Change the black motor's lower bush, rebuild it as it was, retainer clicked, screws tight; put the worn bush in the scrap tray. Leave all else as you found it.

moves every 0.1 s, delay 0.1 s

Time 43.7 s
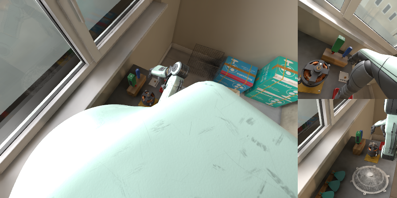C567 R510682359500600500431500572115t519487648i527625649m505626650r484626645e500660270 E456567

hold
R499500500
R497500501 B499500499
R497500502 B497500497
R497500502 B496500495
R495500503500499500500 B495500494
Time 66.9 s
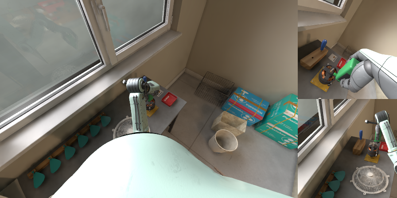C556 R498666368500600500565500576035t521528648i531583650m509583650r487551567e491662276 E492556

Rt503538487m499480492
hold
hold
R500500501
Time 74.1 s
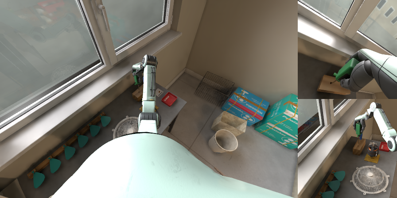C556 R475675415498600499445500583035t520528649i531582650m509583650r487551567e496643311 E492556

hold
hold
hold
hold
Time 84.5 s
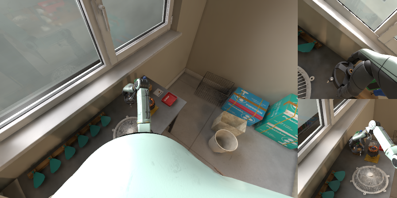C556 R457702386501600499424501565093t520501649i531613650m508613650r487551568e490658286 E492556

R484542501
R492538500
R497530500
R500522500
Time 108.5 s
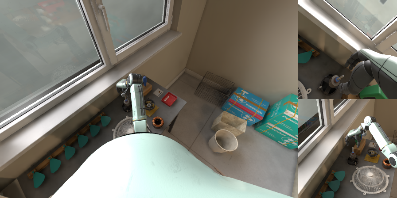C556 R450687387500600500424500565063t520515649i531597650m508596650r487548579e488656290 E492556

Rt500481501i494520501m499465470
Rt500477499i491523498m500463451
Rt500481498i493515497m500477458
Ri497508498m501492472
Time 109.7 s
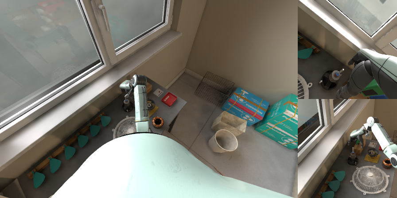C556 R459691386499600500424499565062t520501649i520612651m508553589r487548579e492657288 E492556

R528512498501500500500t500510500i500494499
R528511498501501500500t500511500i500492500
R527511497t500512500i500490500
R527512497500500500500t500510500i500490500
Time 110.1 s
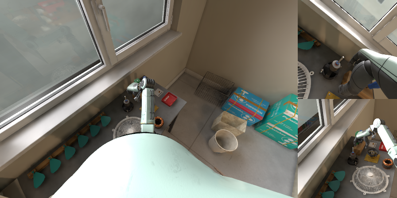C556 R471696385499600501424498566044t520514649i519603650m508553589r487548579e496659285 E492556

R527512498t500510500i500489500
R528511498t500509500i500489500
R528511498500500500500t500509500i500489500
R527511498501500501500t500498500i500498500
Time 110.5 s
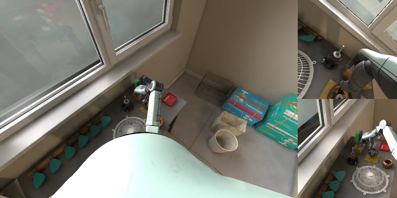C556 R483701384498600501424498565026t520526649i520589650m508553589r487548579e500659284 E492556

R527511498t500504499i501493499m500500499r500500499
R526511498t500499500i500497500m499500500r500500501
R524510498t500504500i500495500
R518508499500500500500i500498500r500500501
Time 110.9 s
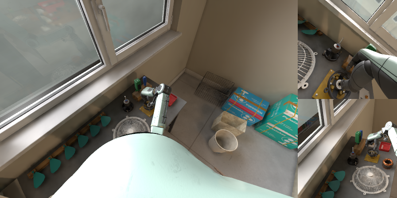C556 R495706383497600502424497565023t520527649i520585650m508553589r487548580e503659283 E492556

R508503500t501510498i501490498m500500498r500500497
R502500500t500501500i500499500m500500501r500500499
Rt500503500i500497500m501500500
Rt499497501i499504501m500500502r500500502
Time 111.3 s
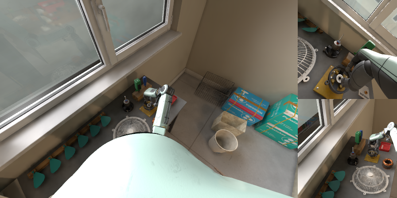C556 R497707383497600502424496565016t520531648i520581650m508552589r487548579e504659283 E492556

Rr500500501
hold
hold
R500512499t500499500
R500523499
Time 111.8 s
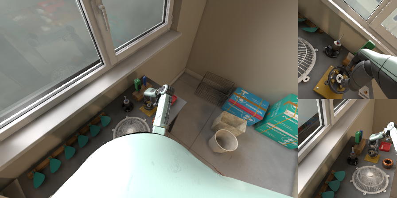C556 R497709383497600502424496565018t519530649i520583650m508552590r487548580e504659283 E492556

R500522499
R500516500
R500514500
R500512500
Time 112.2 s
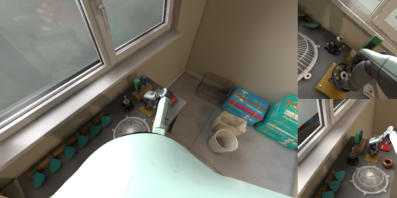C556 R497717383497600502424496565019t519529649i520583650m508552590r487548580e504659283 E492556

R500507500
hold
hold
hold
hold
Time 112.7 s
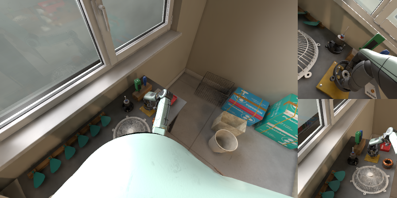C556 R497718383497600502424497565019t520530649i520583650m508552590r487548580e504659283 E492556

Rt499503500i500496500
Rt500505500i501495500
Ri501495500
Rt500505500i500499500
Rt500505499i500494499m500500499
Rt501514496i502484495m500500497r500500497
Rt502523493i504475492m500500496r500500496
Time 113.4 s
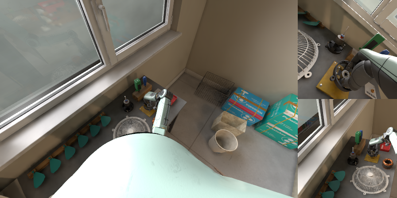C556 R497718383497600502424497565014t520532649i520579650m508552589r487548579e504659283 E492556

Rt502525492i504474491m500500496
Rm500500496r500500497
Rm500500496r500500497
Rm500500496r500500497
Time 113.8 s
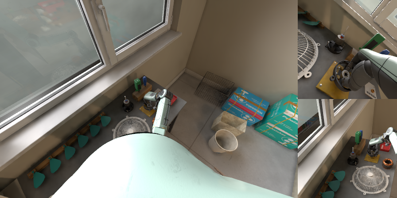C556 R497718383497600502424497565013t520533648i520579650m508553583r487548574e504659283 E492556

Rm500500496r500501497
Rm500500496r500501497
R499496499
R499487500m500501497r500501497
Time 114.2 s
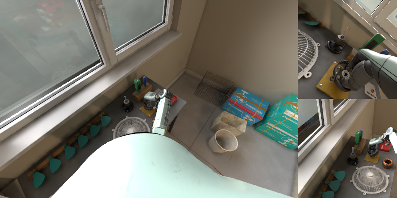C556 R497718383497600502424497565013t519533648i520579650m508553579r487549571e504659282 E492556

R500478500t503522494i504477493r500501497
R500474499t502520494i503479493m500501498
R504478505t502517496i503482495r500501498
R511480518t502519495i503480494
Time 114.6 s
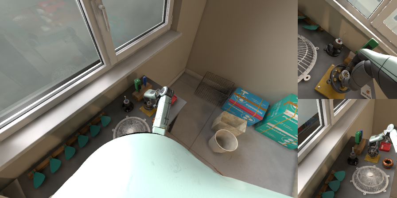C556 R497708384497600503424496565014t519533648i520579650m508554576r487551568e505659284 E492556

R518485529t502518495i503481494r500501499
R522493536t502511497i502489497m500500499
R522504535t502512497i502487497
R518515528t502515496i503485496
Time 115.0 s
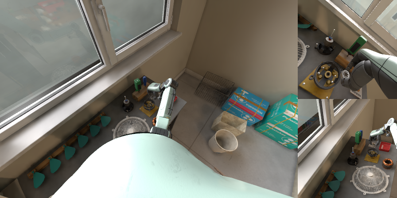C556 R506705398497600502424497565015t520532648i521579650m508554575r487552567e510650298 E492556

R513524521t502518495i503482495
R508534513t502521495i503480494r500500501
R504540506t502523494i503477493
R502537501t502525492i503475491m500500501
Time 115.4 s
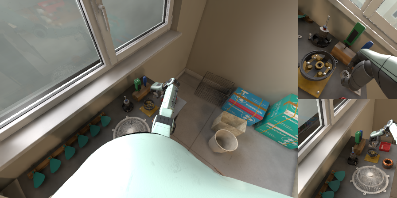C556 R510719405497600501424497565014t520533649i521578650m508554575r487552567e514643308 E492556

R500528500
R500518500
R499511499
R500508499
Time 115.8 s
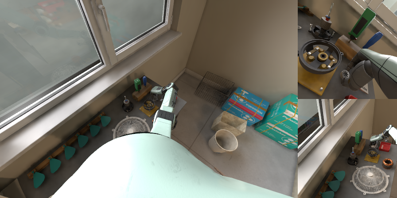C556 R510728405497600502424496565013t520533648i520578650m508554576r487552568e515640311 E492556

R500508499t502517496i503482495m500500499r500500499
Rt501510498i502489497
hold
hold
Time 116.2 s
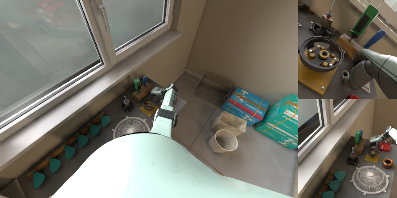C556 R510730405497600502424496565015t520532649i521578650m508554575r487552567e515639312 E492556

Rt501512497m500500501
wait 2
Rt501508498i501492498
Rt500502500i500498500
Rt500499500i500501500
hold
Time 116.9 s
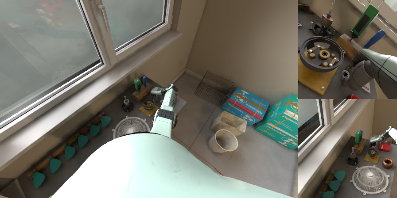C556 R510730405497600502424496565016t520532649i520580650m508554576r487552567e515639312 E492556

Rt500499500
Rt500499500i500501500
Rt500496500i500503500
Rt500494500i499506500m500499504r500498504
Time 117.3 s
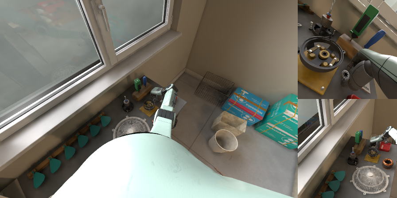C556 R510730405497600502424496565019t520530649i520582650m508554576r487552567e515639312 E492556

Rt500494500m500500507r500497507
Rt500495500i499502500m500500507r500497508
Rm500500507r500499507
Rm500499506r500500506
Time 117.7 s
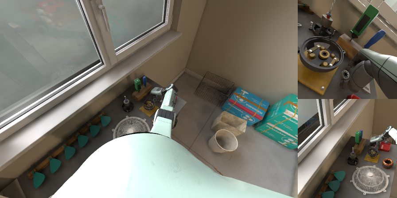C556 R510730405497600502424496565026t519524649i519586650m508553584r487548575e515639312 E492556

Rt500499500
Rt500501500m500500503
Rm500500502r500500501
R500498500
R500490501t500501500
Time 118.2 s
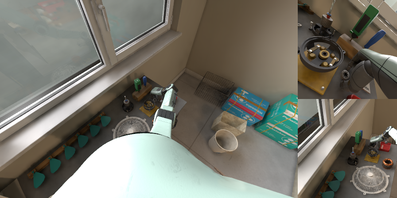C556 R510730405497600502424496565026t519524649i519586650m508552589r487548579e515639312 E492556

R499480500t500501500
R498471497t500501500
R497466495t500501500
R494468490
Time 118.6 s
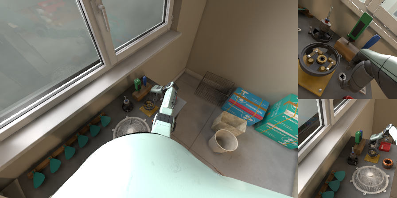C556 R510720404497600503424496565025t520525649i519586650m508552589r487548580e513645305 E492556

R489474483499500500500
R485479477
R481484471
R477491466499500499500
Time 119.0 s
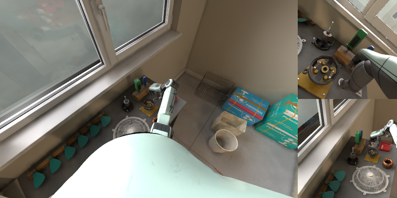C556 R505709396498600503424497565024t520526649i519586650m508552589r487548580e508654293 E492556

R479497468
R484499476
R491500487
hold
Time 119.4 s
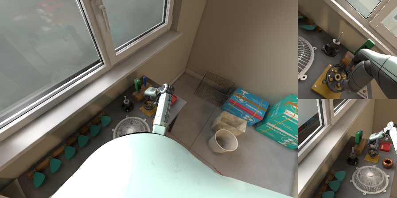C556 R497707384499600502425498566024t520526649i519586650m508552589r487548580e504659283 E492556

hold
hold
R500500499
hold
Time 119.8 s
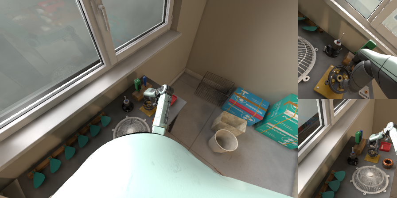C556 R497707383499600502424498565024t520526649i519586650m508552589r487548580e504659283 E492556

hold
hold
R500506500t500502500i501496500
R500512500t500505500
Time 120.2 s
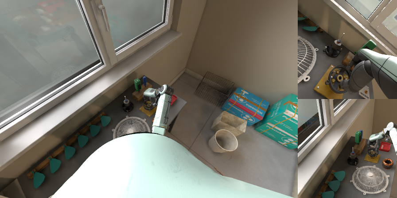C556 R497708383499600502424498565024t520526649i520585650m508552589r487548580e504659283 E492556

R500513500t500501500i500498500
R500512500t500507499i500493499m500500499r500500499
R500512500500500500500t499500500i500499500m500500501r500500501
R500513499t500502500i500497500m500501500r500500501
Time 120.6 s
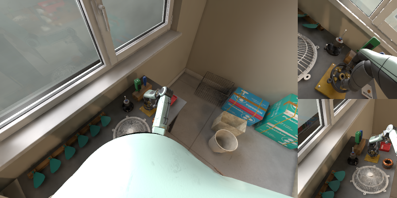C556 R497714383499600501424498565015t520531648i520580650m508552589r487548579e504659283 E492556

R500512500t500499500i500502500r500500501
R500511500
R500506500m500500501
hold
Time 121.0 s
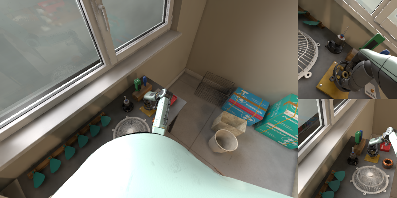C556 R497718383499600501424498565017t520530648i520581650m508553589r487548580e504659283 E492556

hold
hold
hold
R500501500
Rt500500501
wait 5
Rt500504500i500498500
Rt500506500i500496500
hold
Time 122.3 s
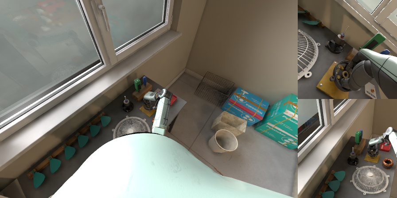C556 R497718383499600501424498565016t520531649i520581650m508553590r487548580e504659283 E492556

Rt500506499i500496500
Rt500506499i501496500
R499502500t500504499i500497500m500500499r500500499
Rt500510498i501492498m500500497r500500497
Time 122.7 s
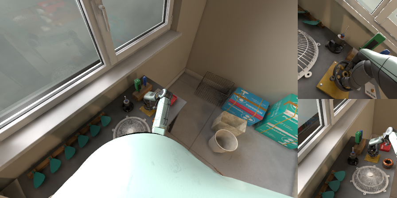C556 R497718383499600501424498565010t520535649i521577650m508553590r487548580e504659283 E492556

Rt501516495i502486495m500499496r500500496
Rt502517495i503485495m500500496r500500496
Rt502518495i502485496m500500496r500500496
Rm500500496r500500497
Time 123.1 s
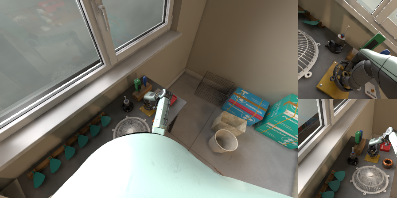C556 R497718383499600501424498565007t519538648i521575649m508553585r487548575e504659283 E492556

Rt502516496m500500496r500500497
Ri502485495m500500496r500501497
R500500500
R500494500m500500496r500501497
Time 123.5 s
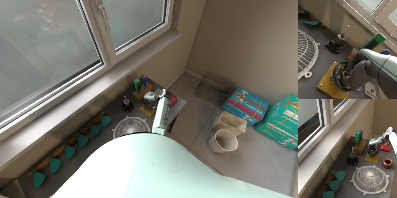C556 R497718383499600501424498565007t519538649i521575650m509553580r487549571e504659283 E492556

R500487500t502514496i502488496r500501497
R500483500t502509498i501493498m500501497r500501497
R500482500t502507498i501495499m500501498r500501498
R500482500r500502499
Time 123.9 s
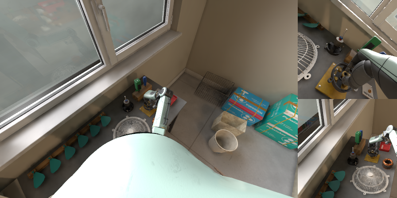C556 R497712383499600502424498565008t520538649i521576650m509554576r487551568e504659283 E492556

R501483501
R508485504499506500500i501493498
R517488508499512500500
R523496510500515500500
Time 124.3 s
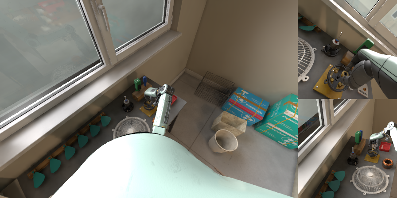C556 R501705385499600501431499572008t520538648i521576650m509554576r487552567e505659283 E492556

R525502512500517500500
R526506512500518500500i501492498
R526507512501518500500t501509498i501491498
R526507511501518500500t501511497i501489497
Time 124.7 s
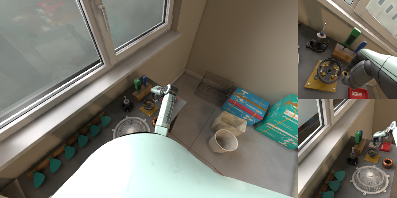C556 R512707390498600501452498588008t520538648i521576650m509554576r487552567e507659283 E492556

R526507511500518499500t501512497i502487497
R526507512500518499500t501514496i502486496
R526507512500518499500t501516495i502485495
R526507512500518499500
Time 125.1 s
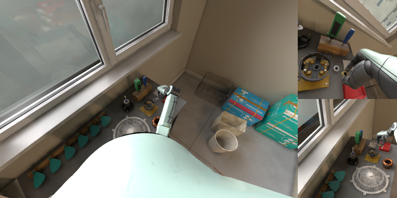C556 R524710395499600501478499597007t520538648i521575650m509554576r487552567e508658285 E492556

R526506512501518499500i503484495
R526506511501518499500
R525508511500518499500
R525510512500518499500
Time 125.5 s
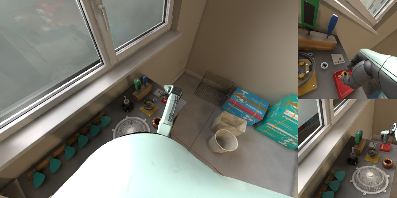C556 R535713401499600501505499600007t520539648i521575650m509554576r487552567e510656289 E492556

R524513511501517499500
R517518508501512499500
R510520505500507499500
R504513501
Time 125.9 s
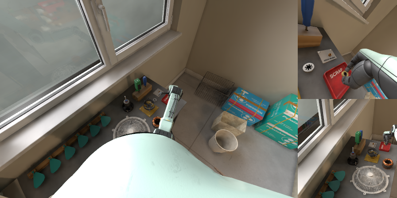C556 R543720404499600501524499597007t520539648i522575650m509554576r487552567e512653293 E492556

R500504500501501499500t503516496i502484495
Rt502513497i501487496
Rt502508498i500492498
Rt502507498i501493498
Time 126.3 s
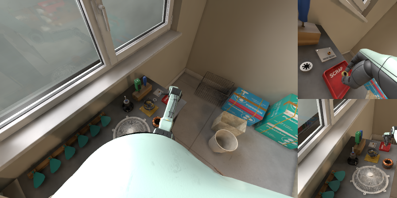C556 R543721405500600502525498597007t520538649i521575650m509554576r487552567e512654293 E492556

Rt501507498
hold
hold
R499505502
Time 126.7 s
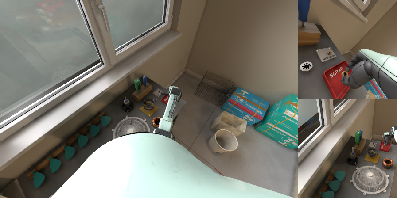C556 R543721404500600502525498597008t521537649i521576650m509554576r487552567e512654292 E492556

R498510504
R499512504
R500512501
R500512499
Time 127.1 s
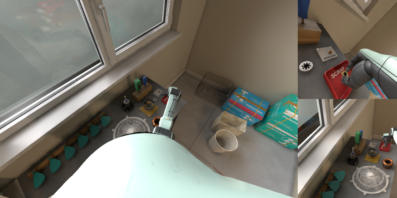C556 R543726406500600502525498597008t521537649i521576650m509554576r487552567e512652294 E492556

R500511499
R500506500
hold
hold
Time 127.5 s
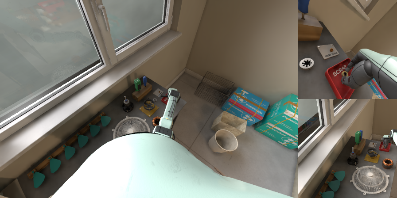C556 R543729406500600502525498597008t521537649i521576650m509554576r487552567e512652295 E492556

hold
Rt500507499i501494499r500499500
Rt500505499i501495499m500500502r500499501
Rt499504499i500496499m500500503r500499503
Rt500504499i500496499m500499504r500499504
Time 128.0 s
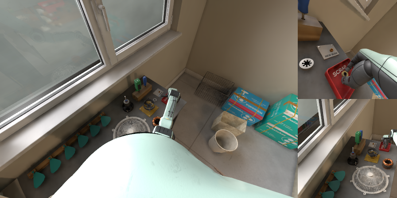C556 R543729406500600502525498597008t520537649i521576650m509554577r487551569e512652295 E492556

Rm500499504
Rr500499502
R500499500
R500493500
